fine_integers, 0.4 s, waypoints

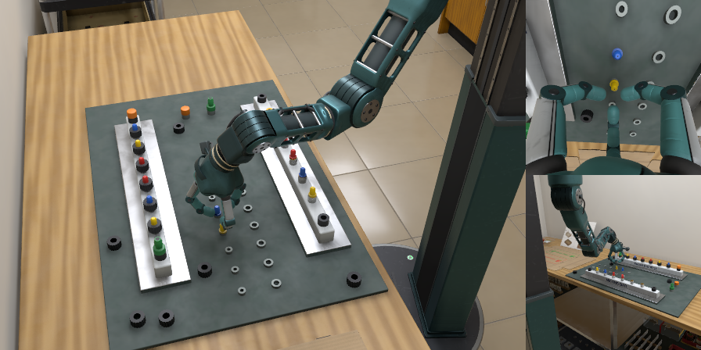R 529 259 920, 0 0 -100, -98 19 0, 25, tips 0 -21 137, 18 10 136, -18 10 137. Base. Camera 468 1140 1804, -2 -75 -66, -100 3 0
52892,25929,91982,-19941,24229,19,2478,0,-2094,13678,1780,1027,13650,-1783,1029,13664,0,0,0

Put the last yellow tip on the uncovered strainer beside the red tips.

52721,25908,88084,-19937,24238,22,2496,0,-2109,13683,1754,1024,13644,-1783,983,13658,-6,0,-4
